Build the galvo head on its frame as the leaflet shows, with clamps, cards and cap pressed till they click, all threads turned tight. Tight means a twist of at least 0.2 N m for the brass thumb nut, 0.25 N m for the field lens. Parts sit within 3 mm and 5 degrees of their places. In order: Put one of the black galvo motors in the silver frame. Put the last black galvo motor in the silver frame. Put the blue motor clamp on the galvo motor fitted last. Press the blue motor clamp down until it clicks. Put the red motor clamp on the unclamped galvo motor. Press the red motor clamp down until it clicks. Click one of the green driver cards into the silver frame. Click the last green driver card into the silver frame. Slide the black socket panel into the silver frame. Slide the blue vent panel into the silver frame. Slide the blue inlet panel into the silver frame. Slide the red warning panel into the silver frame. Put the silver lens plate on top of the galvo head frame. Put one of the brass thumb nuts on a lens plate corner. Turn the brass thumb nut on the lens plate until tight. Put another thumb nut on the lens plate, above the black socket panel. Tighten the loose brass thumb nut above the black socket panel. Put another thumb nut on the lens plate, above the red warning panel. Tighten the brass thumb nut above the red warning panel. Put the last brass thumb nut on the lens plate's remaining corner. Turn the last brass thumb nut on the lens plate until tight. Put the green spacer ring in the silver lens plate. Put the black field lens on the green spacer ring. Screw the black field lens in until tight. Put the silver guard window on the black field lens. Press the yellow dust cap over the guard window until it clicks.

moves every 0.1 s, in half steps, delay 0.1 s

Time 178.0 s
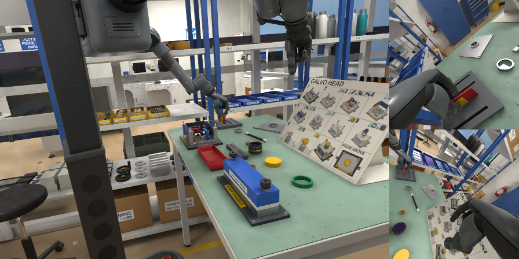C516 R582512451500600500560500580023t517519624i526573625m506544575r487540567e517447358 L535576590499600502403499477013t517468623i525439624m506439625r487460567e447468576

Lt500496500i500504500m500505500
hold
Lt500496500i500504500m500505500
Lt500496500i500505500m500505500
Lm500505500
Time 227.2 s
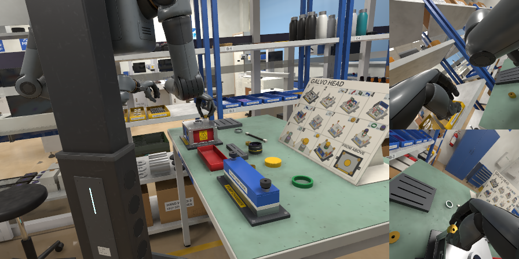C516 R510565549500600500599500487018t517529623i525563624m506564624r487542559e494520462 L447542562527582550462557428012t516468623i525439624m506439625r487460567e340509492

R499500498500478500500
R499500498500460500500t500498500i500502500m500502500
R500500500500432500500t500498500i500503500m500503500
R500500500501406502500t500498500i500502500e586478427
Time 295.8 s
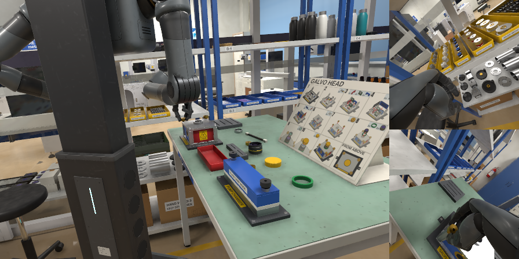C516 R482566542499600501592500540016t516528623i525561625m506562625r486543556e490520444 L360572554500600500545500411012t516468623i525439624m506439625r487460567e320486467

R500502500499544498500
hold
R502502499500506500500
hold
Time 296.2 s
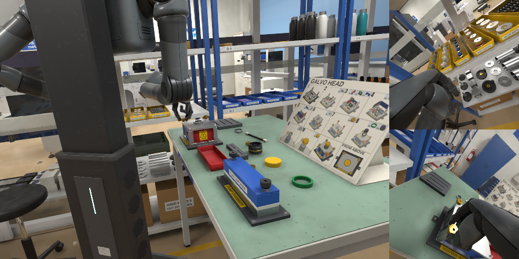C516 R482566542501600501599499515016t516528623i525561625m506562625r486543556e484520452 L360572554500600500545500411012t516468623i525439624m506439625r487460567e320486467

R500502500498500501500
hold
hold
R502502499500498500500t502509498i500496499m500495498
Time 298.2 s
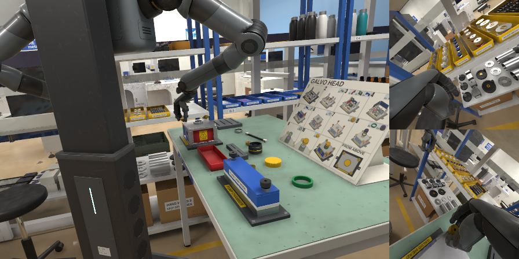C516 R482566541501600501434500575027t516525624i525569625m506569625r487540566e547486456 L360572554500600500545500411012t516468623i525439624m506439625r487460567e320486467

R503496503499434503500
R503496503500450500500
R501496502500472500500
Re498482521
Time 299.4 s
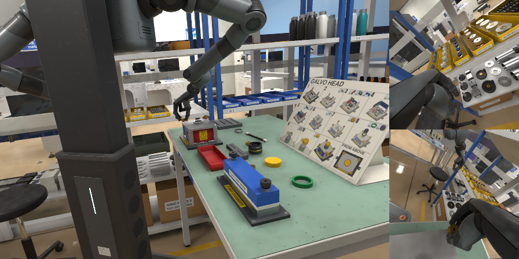C516 R482566541500600500409500542018t517529623i525563624m506564624r487540565e552467478 L360572554500600500545500411012t516468623i525439624m506439625r487460567e321486467

R496500501500542500500t503525491i499488496m500488496
R496500501502560499500t503523492i499490497m500489496r500500497
R496500501502576499500t502519494i499493498m500492497r500500497
R497500503502588499500t501512497i500497499m500495499
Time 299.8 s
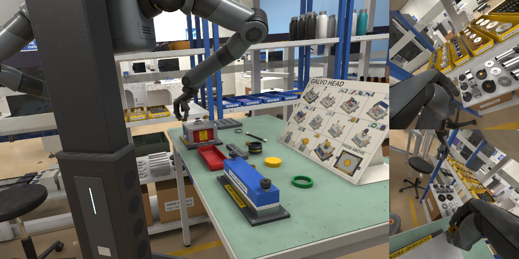C516 R482566541501600500429501571016t516530623i525561624m506563624r487540562e552476466 L360572554500600500545500411012t516468623i525439624m506439625r487460567e321486467

R499500503500602500500t501509498i500498499m500497499r500500497
R499500504502614499500t501506499i500499500m500498500
R501500504501618497500t502505499i500499500m500498499r500501498e377606440
R501500504499616498500t502504499i500500501r500502499
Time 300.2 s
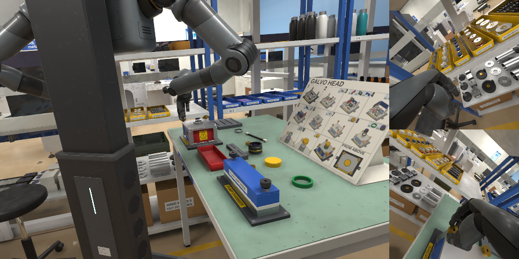C516 R481566542500600500498500600018t516528624i525562624m506564625r487540558e535500445 L360572554500600500545500411012t516468623i525439624m506439625r487460567e321486467

R501502504499618498500t501503499m500499499r500501501
R501500502499616498500r500500503e364560521
R501500502499614498500t500503499i500500499
R501500502499600498500t501502500r500499503
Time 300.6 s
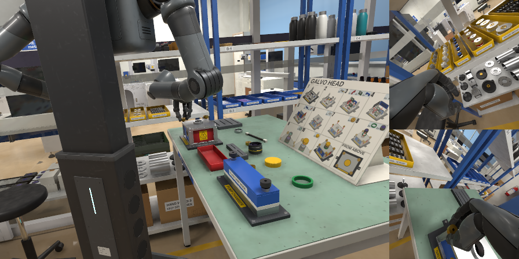C516 R482566542499600500574500567019t516527623i525563625m506564624r487541560e507516443 L360572554500600500545500411012t516468623i525439624m506439625r487460567e320486467

R498500501499576498500r500499503
R498500501499544498500t502507499i500498500m500498500
R498500501497520499500t502512497i500496499m500496499r500501500e485502519
Rt502511498r500500497
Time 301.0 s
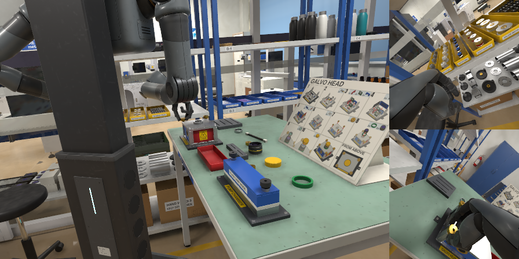C516 R482566542500600501597500525019t516527624i525563625m506563624r487540563e488520450 L360572554500600500545500411012t516468623i525439624m506439625r487460567e320486467

Rt502508498i500497499m500497499r500500497
Rt501506499i500498500m500498500r500500497
R501500502500498500500t501503500i500499500m500499500r500501500
R501500502500496500500t500501500i500499500m500499500r500500502
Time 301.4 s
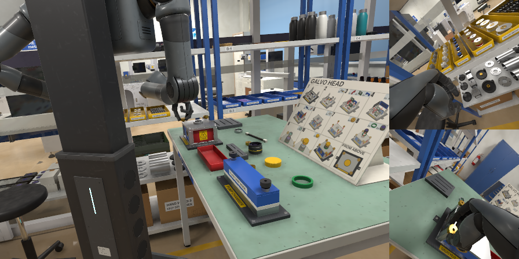C516 R482566542501600500597499524019t516528624i525563625m506563624r487541560e489520451 L360572554500600500545500411012t516468623i525439624m506439625r487460567e320486467

R500500500501486502500t500499500i500501500m500501500r500500502
R500500500501470502500i500502500m500502500
R500502500500448500500t500498500i500502500m500503500
R500502500500418500500t500498500i500503500m500503500
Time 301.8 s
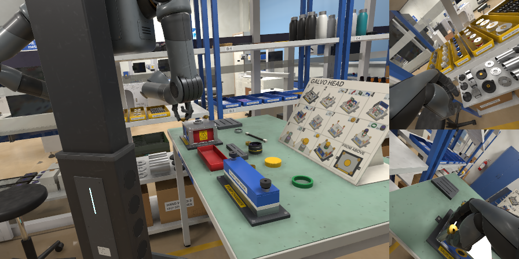C516 R482566542500600500592500540022t516526624i525565625m506564625r487541561e492520449 L360572554500600500545500411012t516468623i525439624m506439625r487460567e320486467

R499500498500398500500t500498500e617466460
R499500496501388502500t500499500i500502500m500502500r500500501
R499500498501386502500r500499503e634436486
R499500498501384502500t501500500i500501500r500499504
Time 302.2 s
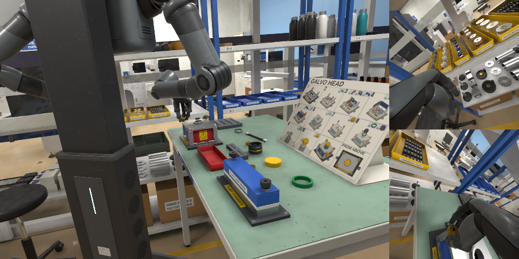C516 R481566542501600500550500587026t516524624i525567625m506567625r487541562e514513442 L360572554500600500545500411012t516468623i525439624m506439625r487460567e320486467

R499498498501386502500m500501500
R499498498501386502500r500500502e620394563
R500498500499392503500t500501500
R504498501499404503500r500500501
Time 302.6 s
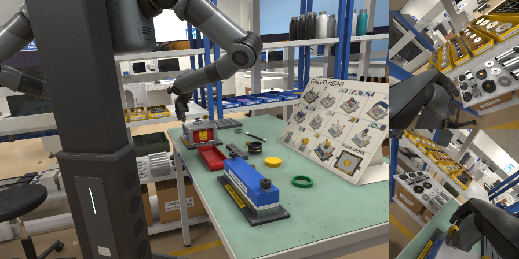C516 R481566541501600501459500591027t517524624i525568625m506568625r487540566e540495448 L360572554500600500545500411012t516468623i525439624m506439625r487460567e320486467

R504498501499414503500
R504500501501430502500
R503498503500446500500
R503498501498466501500
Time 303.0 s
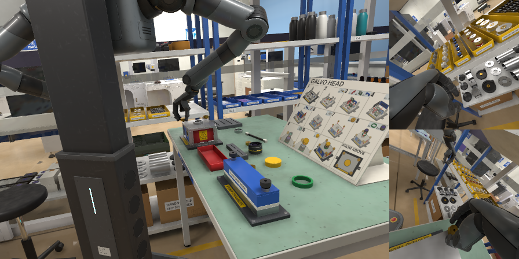C516 R482566541501600501416500554027t517525624i525568625m506568625r487540566e552474469 L360572554500600500545500411012t516468623i525439624m506439625r487460567e320486467

hold
hold
R499500498
Rt500502500i500498500m500499500
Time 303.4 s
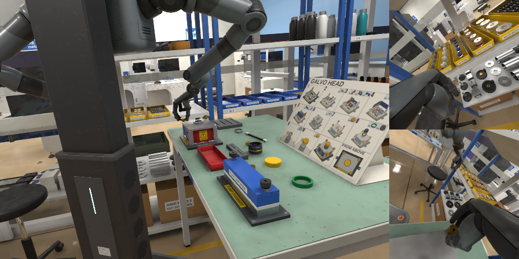C516 R482566542500600501410500545027t517525624i525568625m506568625r487540566e553467477 L360572554500600500545500411012t516468623i525439624m506439625r487460567e320486467

R500500500500502500500t500503499
R498500501500504500500t501516496i499492498m500492498r500500499
R500500500500506500500t500503500i500497500m500497500r500500501
R498500501500508500500t501511497i500494498m500495498r500500499
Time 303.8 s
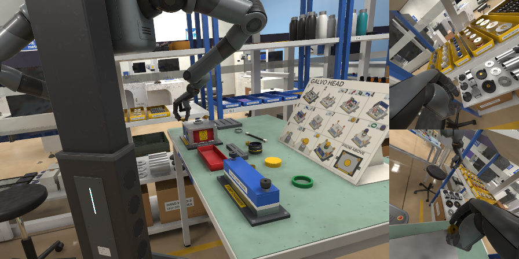C516 R482566541500600500411500547019t517529623i525564624m506565624r487540566e553468476 L360572554500600500545500411012t516468623i525439624m506439625r487460567e320486467

R496500501500518500500t503523492i499489496m500491496r500500497
R496500501500534500500t504529488i499486495m500489494
R496498501500554500500t503525491i499489497m500491497r500500497
R494498502502574499500r500500497
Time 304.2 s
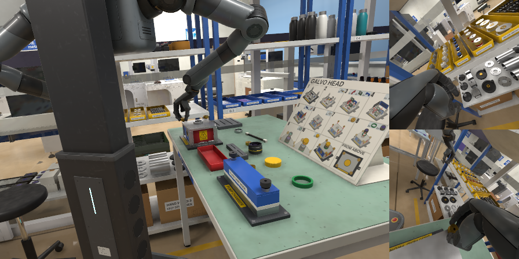C516 R482566541501600500422501562016t516530623i525563624m506563623r487540563e552473470 L360572554500600500545500411012t516468623i525439624m506439625r487460567e320486467

R494498502502588499500t503522492m500492497
R497498503502602499500t504519494i499492498m500493498r500500497
R499498504502612499500t504514496i500495498m500495498r500500497
R500498506502616499500t504510498i500497499m500497499e378602444
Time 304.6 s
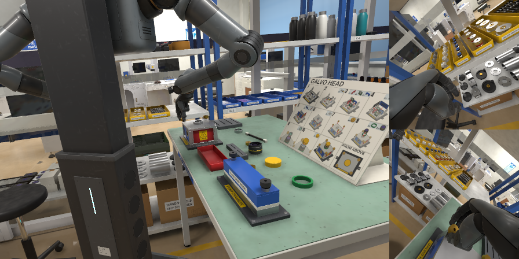C516 R481566541500600499477501597017t516530623i525563624m506564624r487540560e541494449 L360571554500600500545500411012t516468623i525439624m506439625r487460567e320486467

R502500506501618497500t503507498i500497499m500498499r500501498
R501498504501618497500t502506499i500498500m500499500e364576500
R501498504499618498500r500501499
R503500503499616498500t501510498i500496499m500498499r500502499e368546541
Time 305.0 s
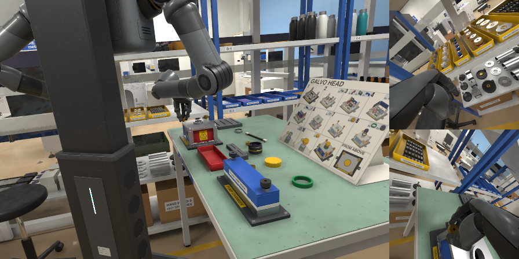C516 R481566542499600500549500587019t517529623i525564624m506564624r487541558e515513441 L360572554500600500545500411012t516468623i525439624m506439625r487460567e320486467

R503500501499610498500t501511497
R503500501499584498500t501508498i500498499
R502500499499554498500t501506498
R502498499499528498500t501505499i500499500
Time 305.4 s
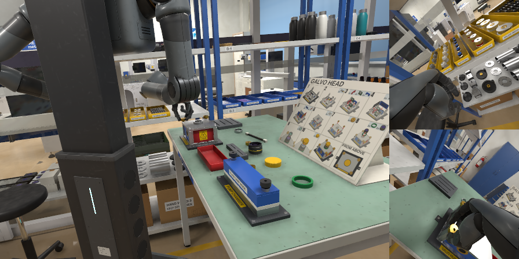C516 R481566542500600500597500525018t517530623i525563624m506565624r486543557e490520450 L360572554500600500545500411012t516468623i525439624m506439625r487460567e320486467

Rt501507498i500498499
Rt501509498i500497499m500496499
hold
Rt501507498m500497499
R502500499500496500500t500502500i500499500m500499500
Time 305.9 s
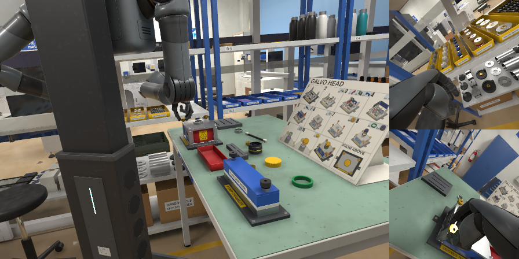C516 R481566542500600500598500517017t517530623i525563624m506565624r486543557e486520452 L360572554500600500545500411012t516468623i525439624m506439625r487460567e320486467

R502500499500490500500t500499500i500501500m500501500
R502498499500476500500t500498500i500502500m500502500
R502500499500456500500t500498500i500503500m500503500e551494476
R499500498500428500500
